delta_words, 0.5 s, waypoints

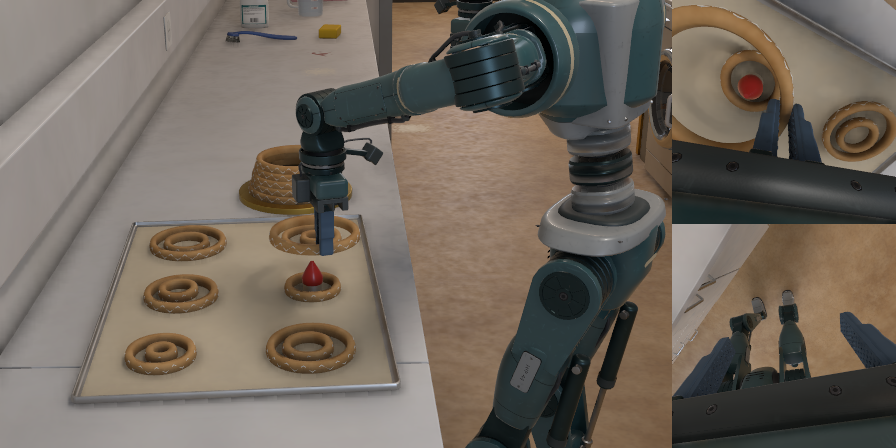R 266 468 1969, 0 100 0, 57 0 82, 110. L -26 590 1400, 0 100 -1, 26 -1 -96, 11. Base. Camera 689, -1 37 93, 100 1 0

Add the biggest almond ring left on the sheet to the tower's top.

R right 0 L left 17 up 28 away 193 ccw 4 close 2 B500500500
